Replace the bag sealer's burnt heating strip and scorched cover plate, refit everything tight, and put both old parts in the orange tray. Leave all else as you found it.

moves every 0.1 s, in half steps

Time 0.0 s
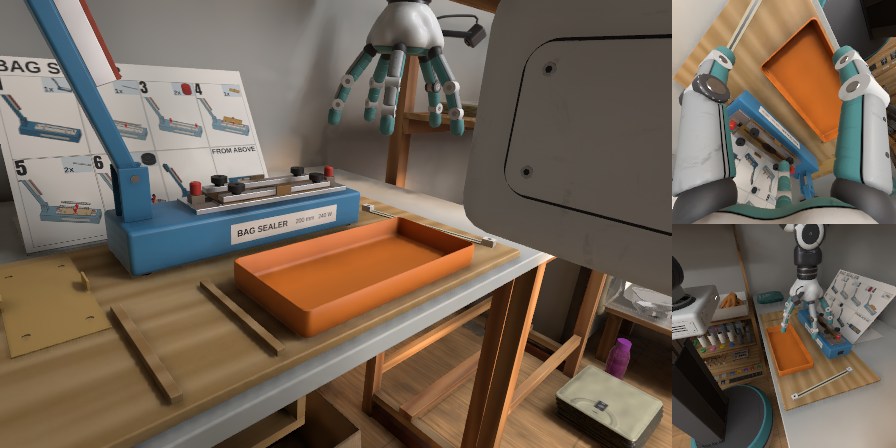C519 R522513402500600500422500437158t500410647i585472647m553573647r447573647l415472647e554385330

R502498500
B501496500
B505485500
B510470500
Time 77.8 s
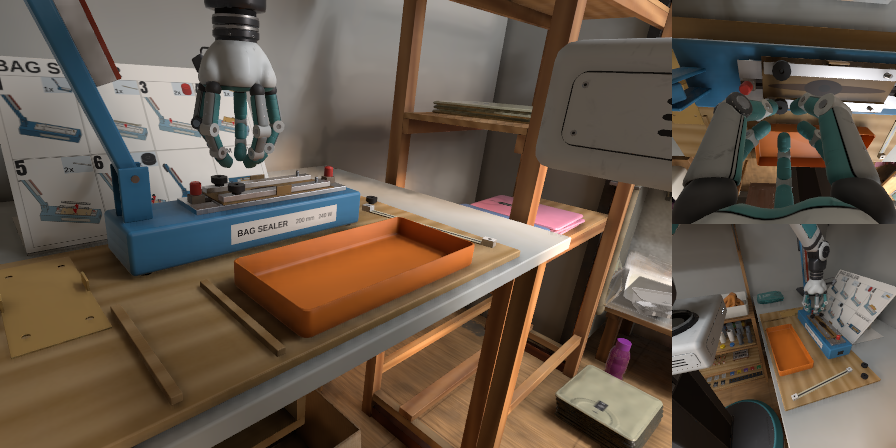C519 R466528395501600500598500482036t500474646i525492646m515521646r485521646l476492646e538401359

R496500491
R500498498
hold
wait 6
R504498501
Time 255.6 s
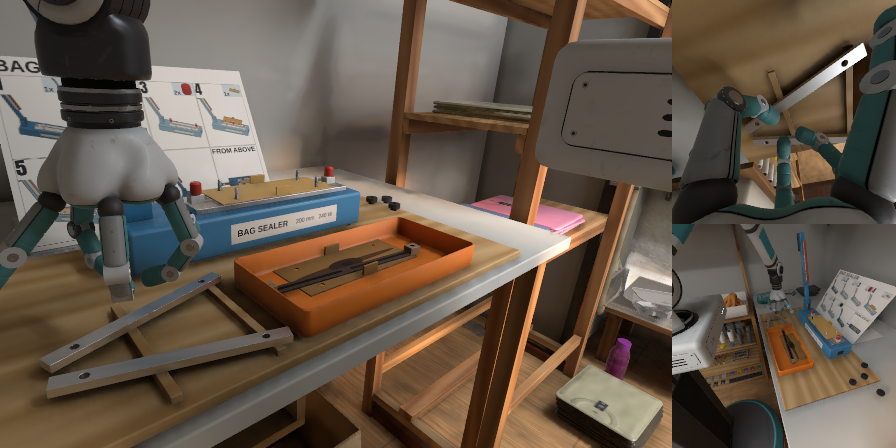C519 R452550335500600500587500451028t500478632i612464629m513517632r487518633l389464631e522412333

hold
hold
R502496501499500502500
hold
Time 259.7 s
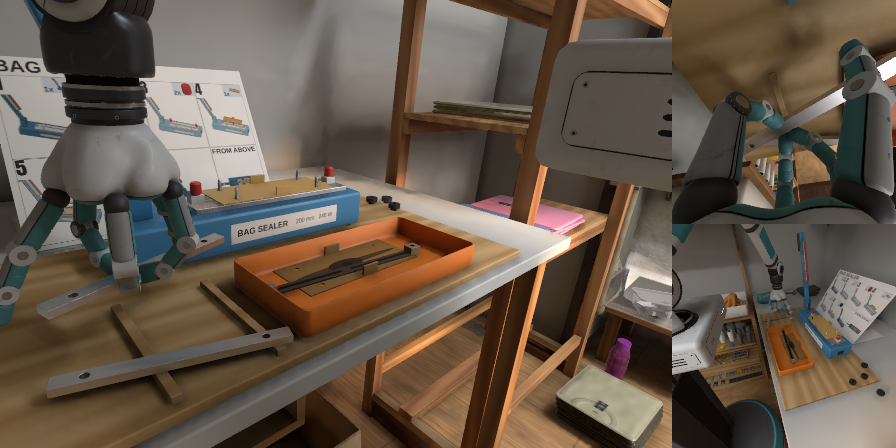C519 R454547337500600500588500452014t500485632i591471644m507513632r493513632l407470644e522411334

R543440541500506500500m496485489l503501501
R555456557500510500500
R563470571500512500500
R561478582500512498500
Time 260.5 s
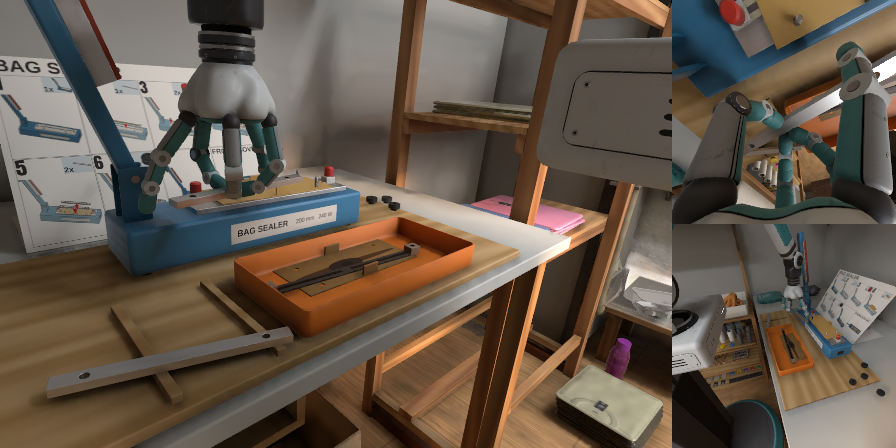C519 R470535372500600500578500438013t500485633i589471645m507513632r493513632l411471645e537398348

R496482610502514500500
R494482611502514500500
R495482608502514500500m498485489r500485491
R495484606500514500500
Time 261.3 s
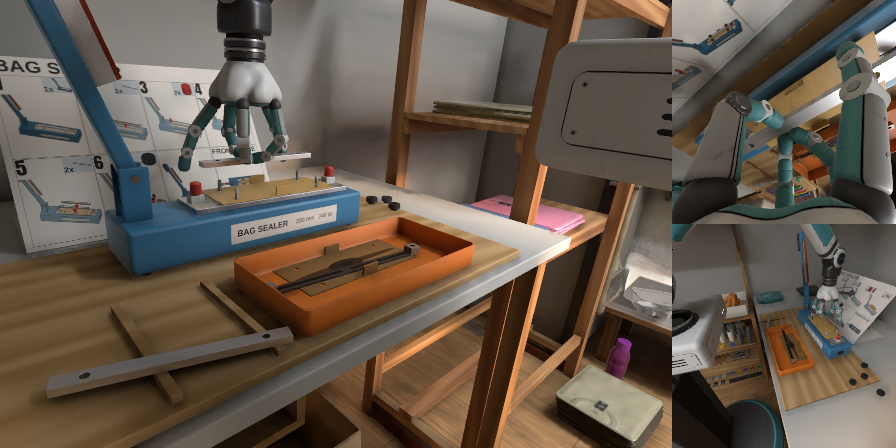C519 R466534411501600499567499425013t500485633i589471645m507512632r493512632l411471645e535408367

R502524516500502502500t500516487m499484489r499485492
R503518505
R504508499
hold
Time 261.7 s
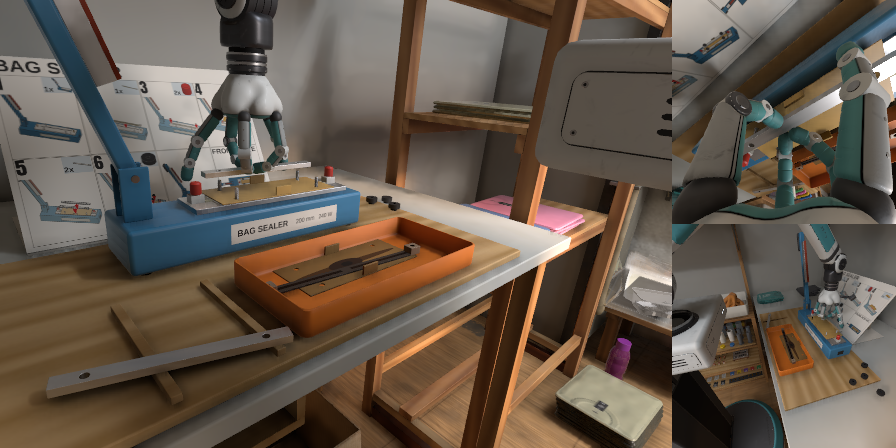C519 R466538412500600500566500425013t500484633i589471645m507512633r493512632l411471645e533411369

R502498500
Rm500484489r498485492
hold
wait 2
R504498499
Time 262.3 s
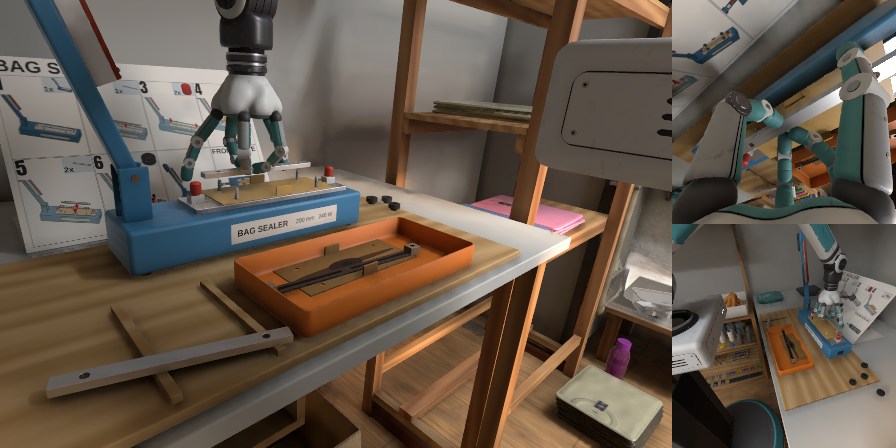C519 R466538413500600500566500425013t500484633i589471645m507512633r493512633l411471645e533411369

R504502499502500500500t500516486m501484490r497486492
R506504499
R504506499
R504506499
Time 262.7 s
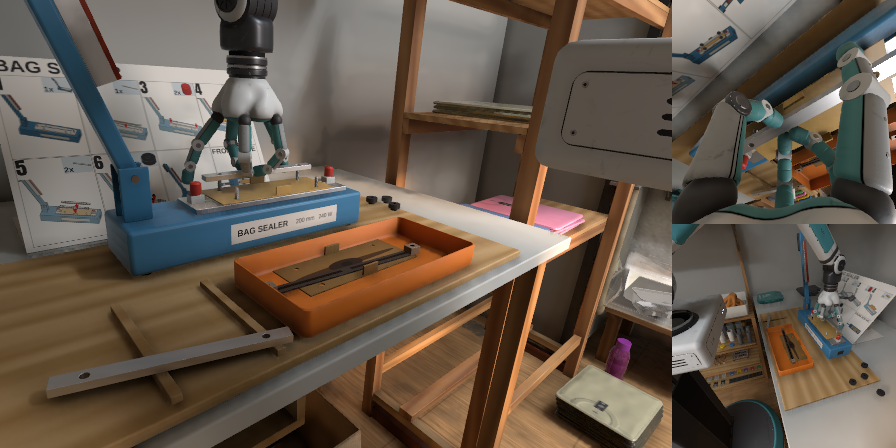C519 R467539412500600501566500425013t500484633i589471645m507512633r493512633l411471645e533412369

R502506500
R502506500
R502508501
R504508501
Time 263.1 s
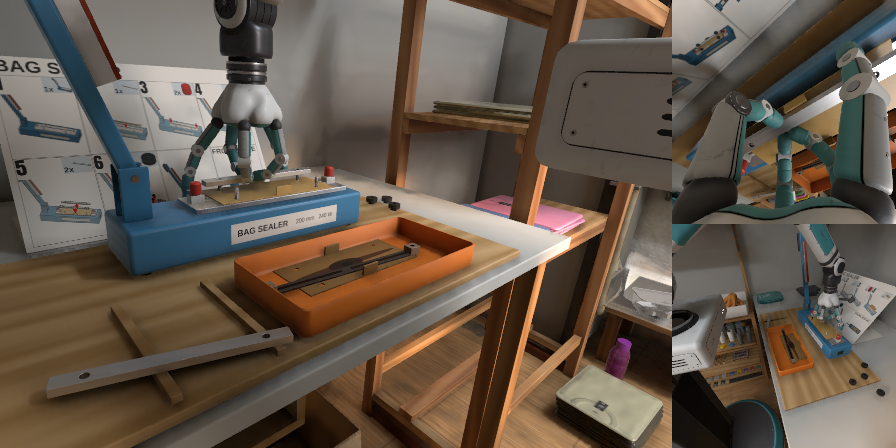C519 R467541412500600500566500425013t500484633i589471645m507512633r493512633l411471645e532413370

R504508499m502484490r496485493
R504506499
R502506500
R502504500
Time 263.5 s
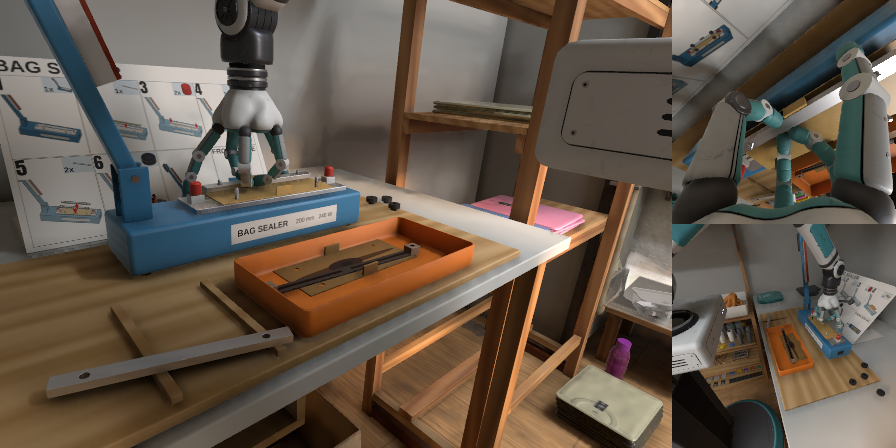C519 R467543412500600500566500425014t500484633i589471645m508512633r491512633l411471645e532414370

hold
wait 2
Rt500509493m499493495r501494496
Rt500501500m500499500r500499500
Rt500499500m500501500r500501500
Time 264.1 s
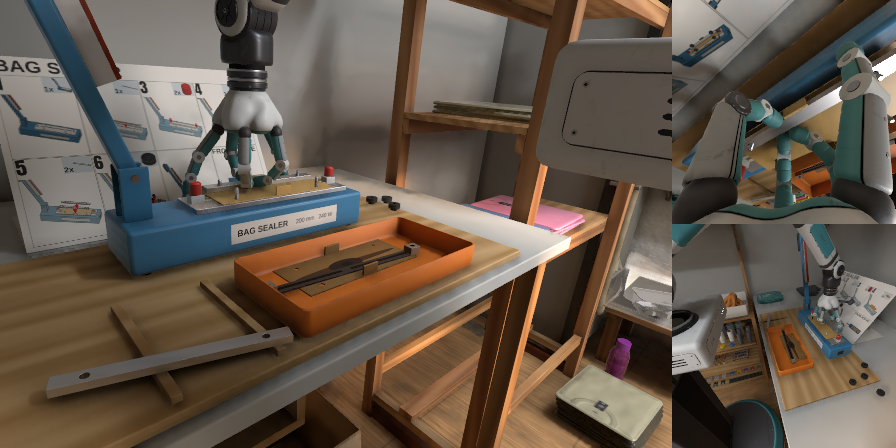C519 R467544412500600500566500425014t500484633i589471645m508512633r491512633l411471645e531414370

Rm501501500r499501500
Rt500499500
Rt500499500i502500499m502502500r498502500l498500499
Rt500495500i503499499m504504500r496505500l497499499
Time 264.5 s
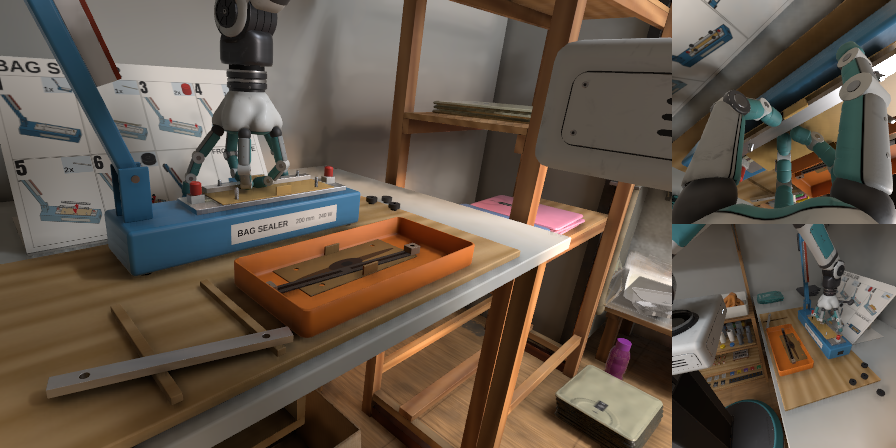C519 R467544412500600501566500425018t500482634i590471645m509513633r490513633l410471644e531414370

Rt500493499i513496493m504505500r496505500l487496493
Rt500496499i517495489l484495491
Rt500499499i515495489r499502500l485495490
Rt500501500i512496490l488496491
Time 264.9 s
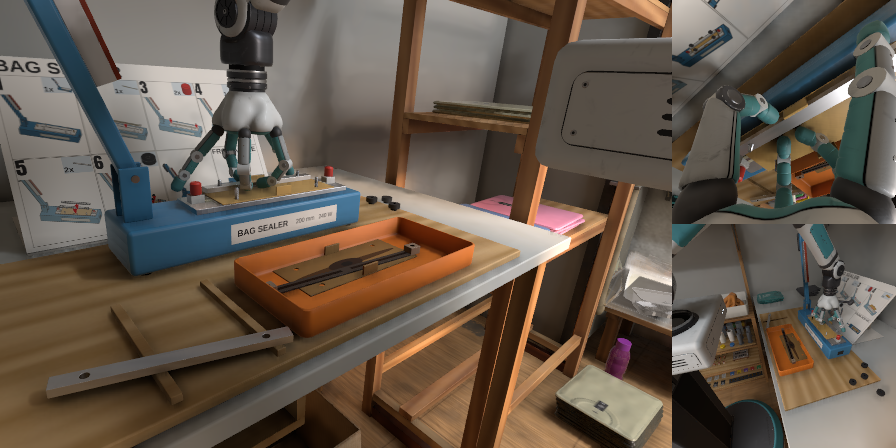C519 R467544412500600501566500425029t500477633i606466635m513518633r487518633l394466635e531414370

Rt500501500l492497493
Ri505498496
hold
R502494500
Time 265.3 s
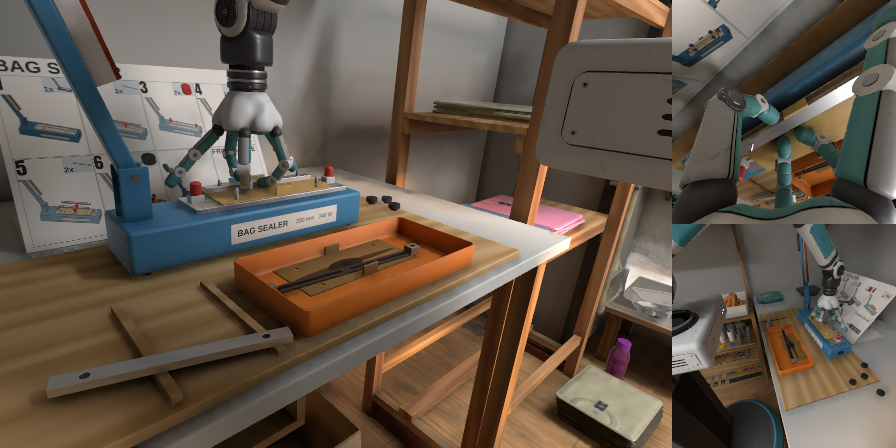C519 R467544412500600501566500425028t500478633i613463629m513518633r487518633l388463630e531414370

R504484499l499500499
R504464499
R502442500
R502418500i501500499
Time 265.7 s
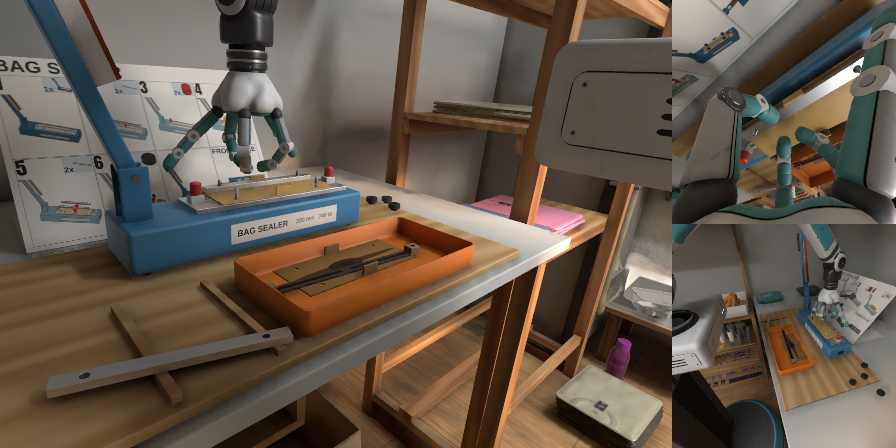C519 R467535412500600501566500425028t500478633i612463630m513518633r487518633l388463629e534410369

R504402499
R503402489
R506420472498502500500
R508452447498506500500
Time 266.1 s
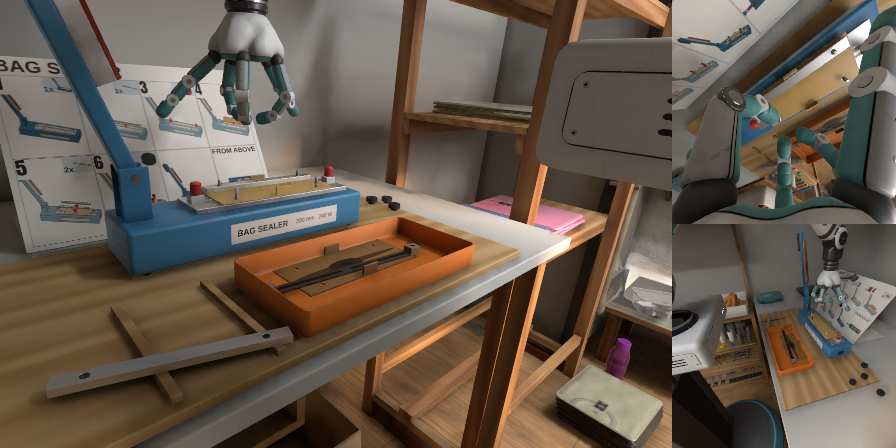C519 R467517408500600500565500424028t500478633i612464630m513518633r487518633l387463629e541401363

R510484423500508500500
R510510405500508498500
R511524394500508498500
R512532388500510500500
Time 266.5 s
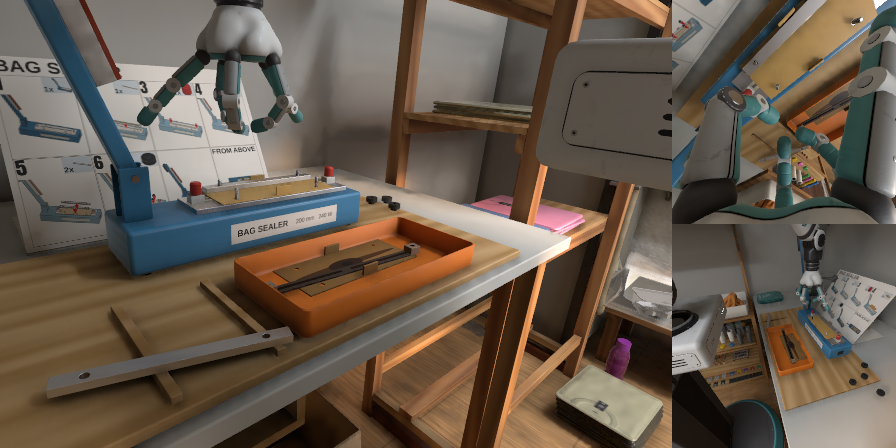C519 R469520388501600501560500420028t500478633i612464630m513518633r487518633l387463629e543396355

R514532388500510500500
R514532388498510500500
R512532388498510500500
R512532388498510500500
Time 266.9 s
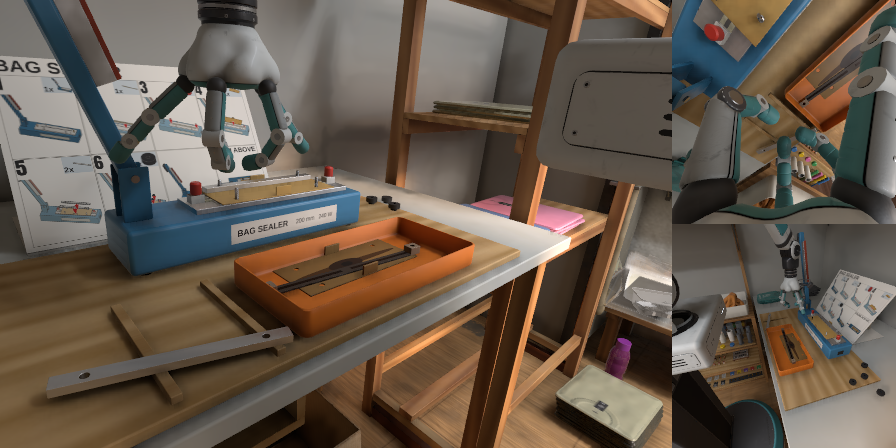C519 R471527364500600501554500416028t500478633i612464630m513518633r487518633l387463629e542393345

R512532388498510500500
R512532390500510500500
R514532389500510500500
R514536396498510500500
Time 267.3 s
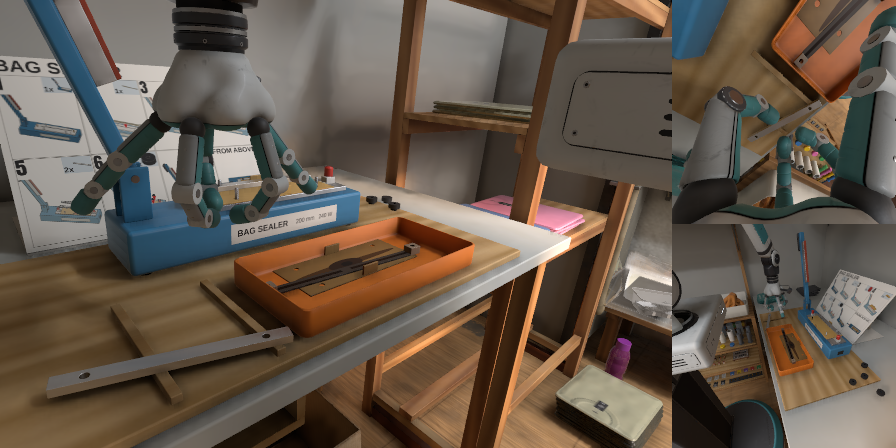C519 R474534340501600501547501412028t500478633i612464630m513518633r487518633l387463629e540394336

R511546409498508500500
R508556430498506500500
R506560455
R505552476499502502500
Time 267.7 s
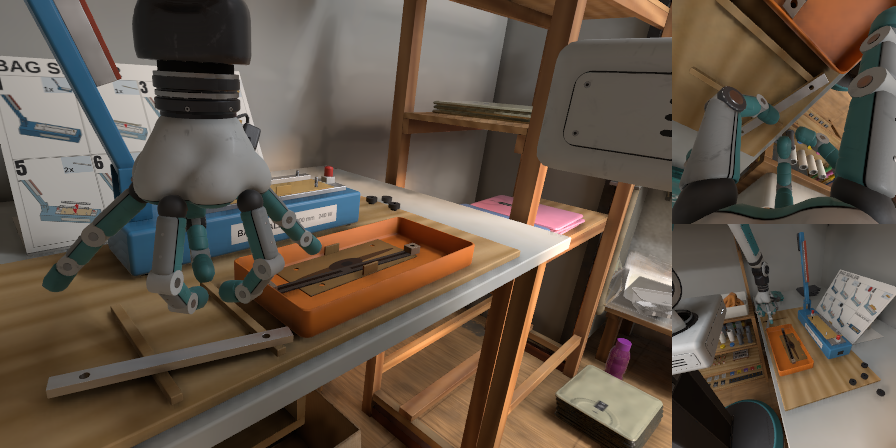C519 R475547327501600500544500410028t500478633i612464630m513518633r487518633l387463629e534399329

R504538491
R504522499
R502508501500500500500
hold
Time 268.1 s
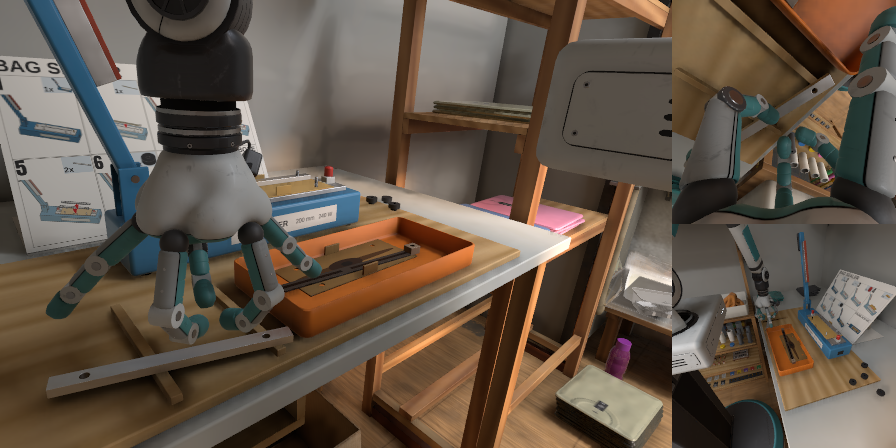C519 R475551326500600500544500410028t500478633i612464630m513518633r487518633l387463629e530402328

hold
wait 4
R504508499
R504520499
R504534499
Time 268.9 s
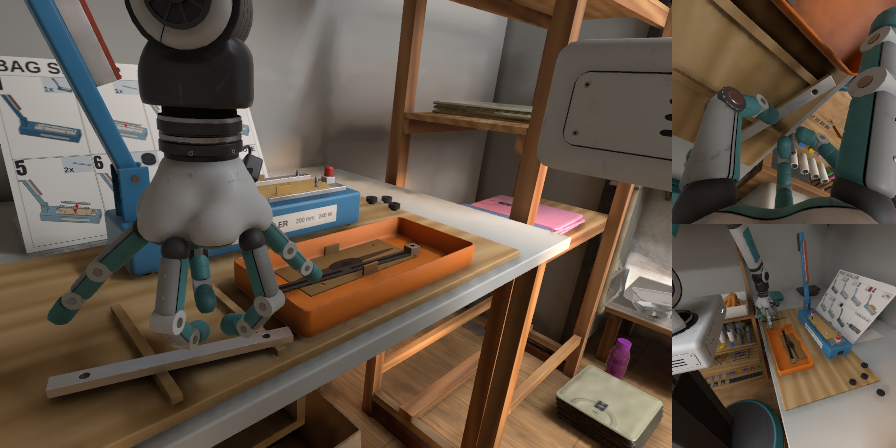C519 R475553326500600500544500410028t500478633i612464630m513518633r487518633l387463629e529403328

R504540499
R502534500
R502522501
R502510501
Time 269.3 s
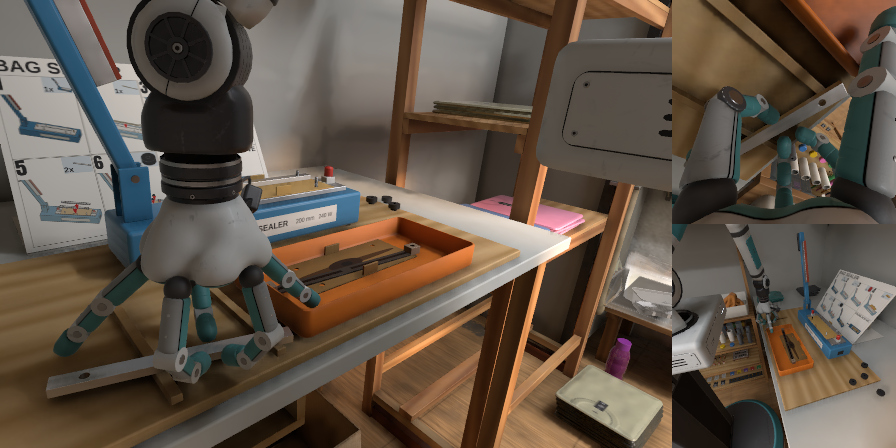C519 R475561326500600500544500410028t500478633i612464630m513518633r487518633l387463629e524408328

hold
hold
R504498499t500502500m499498500r501498500
Rt500505500m497496500r503495500
Rt500505500m497496500
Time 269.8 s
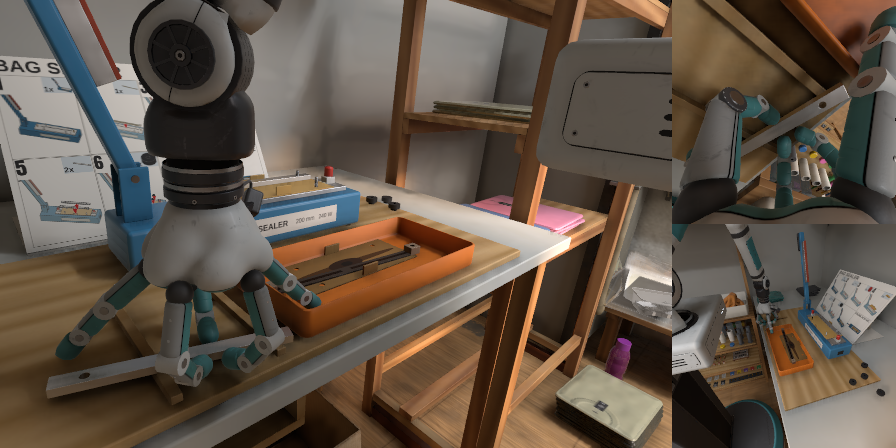C519 R476561326500600500544500410025t500479633i612464630m512517633r488516633l387463629e524408328

Rt500505500m497496500r503495500
Rt500505500m497496500r504495500
Rt500505500m497496500r504495500
Rt500501499i501500499m499499499r501499498
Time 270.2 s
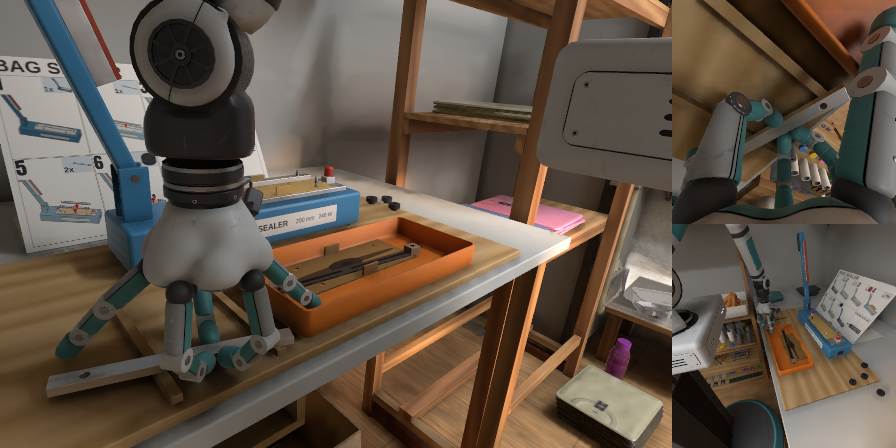C519 R476561326500600500544500410015t500484634i612464630m509513634r491513635l387463629e524408328

Rt500506494i499500500m497495495r503494494l503501502
Rt500512489i497501503m494490490r506490489l506502505
Rt500516486i495502504m492488488r508487487l506502505
Rt500515488i494502505m493488489r507487488l506502505
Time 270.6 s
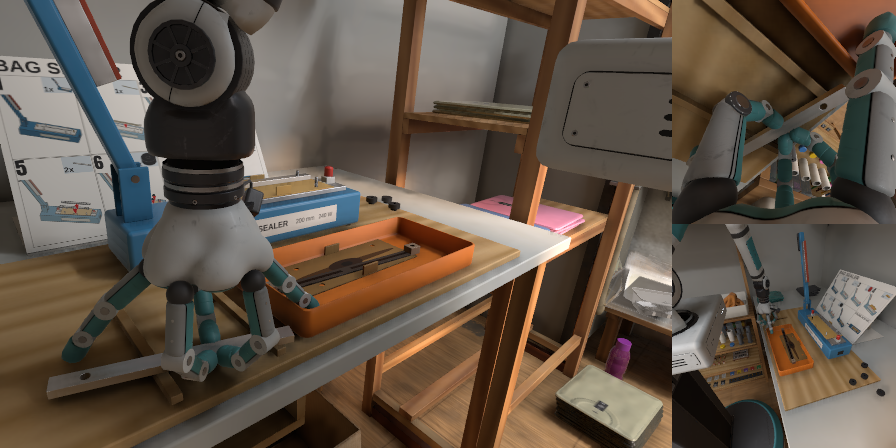C519 R476561326500600500544500410014t500485632i608465634m507513632r493513633l392465633e524408328

Ri494502505m494487490r506486489l506502505
Ri494502505l506502504
Rl506502504
Rm496487490l506502504
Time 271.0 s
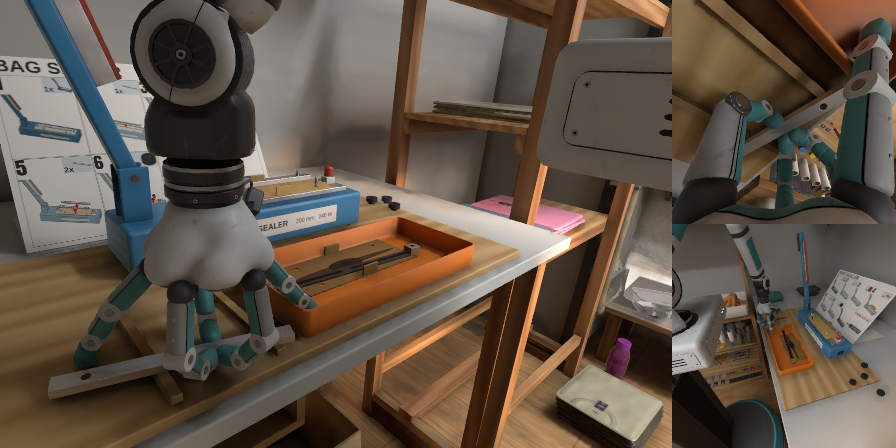C519 R476561326501600500544500410013t500485632i605466636m506513632r493513633l399467638e524408328

R500498498r505485489l507502504
R500490498
R500480500499504502500i495502504l506502504
R502460501499518502500
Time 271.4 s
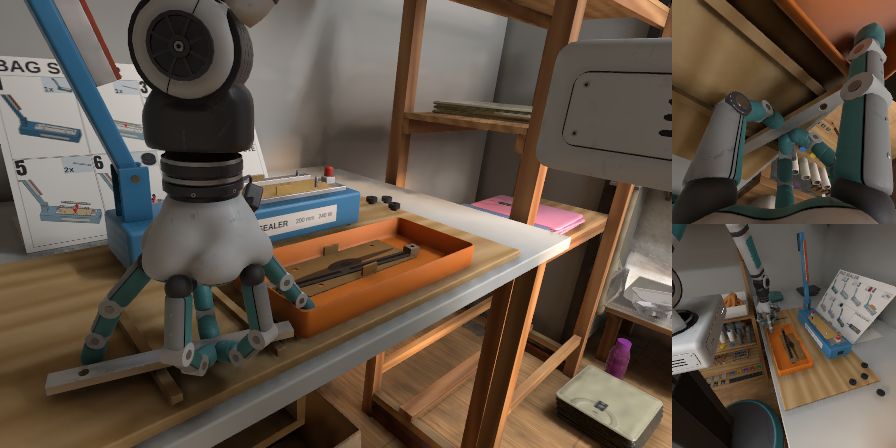C519 R476559326500600500543500410013t500485632i602467638m507513632r493513633l406469642e525407328

R503442505500534500500m497486490r504485488l505502503
R502434518500552500500
R503436536500568500500
R503448561500580500500
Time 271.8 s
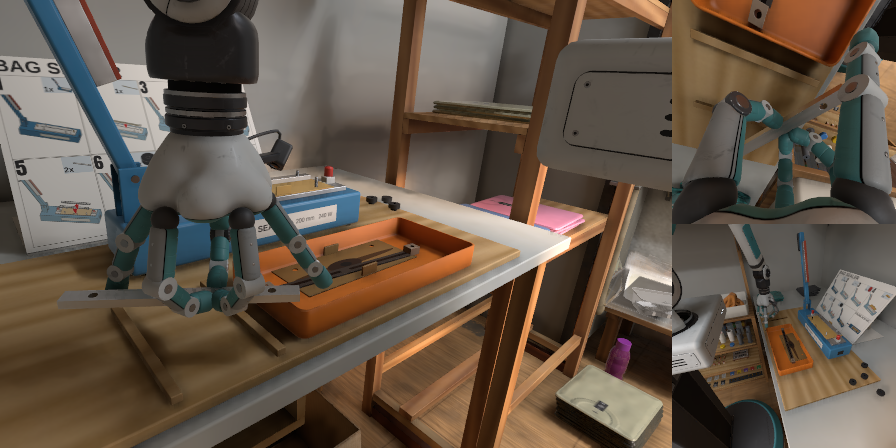C519 R476547330500600500508500400013t500485632i600468640m507513632r493512633l410471645e533399331

R501462580500584500500
R502472592500586500500m498486490r503484488
R503476596500586500500
R503478598500586500500
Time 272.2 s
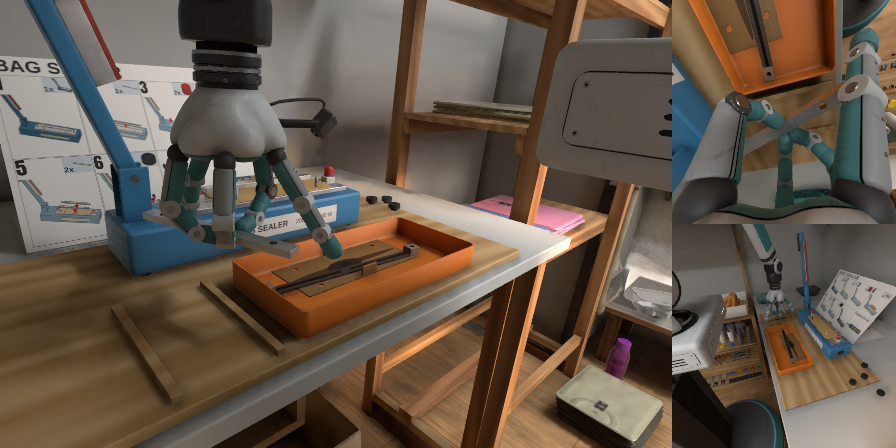C519 R475540349500600499447499415013t500485632i600468640m507513632r493512633l410471645e537396340

R503478598502584500500
R503478598502584500500
R501478598502586500500m499486491r502484489
R503478598500586500500
